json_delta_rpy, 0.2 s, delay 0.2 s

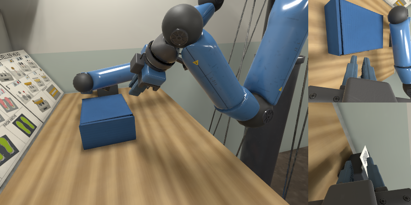R 666 -333 97, 0 -97 -25, -14 -25 96, 30. L 504 130 181, 33 -66 -67, -16 -74 65, 13. Base. Camera 576 614 322, -23 -91 -35, -96 26 -3

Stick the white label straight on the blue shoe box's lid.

{"right": {"position": {"x": -2.9, "y": -20.2, "z": -4.3}, "rotation": {"roll": -2.1, "pitch": 0.4, "yaw": 0.0}}}
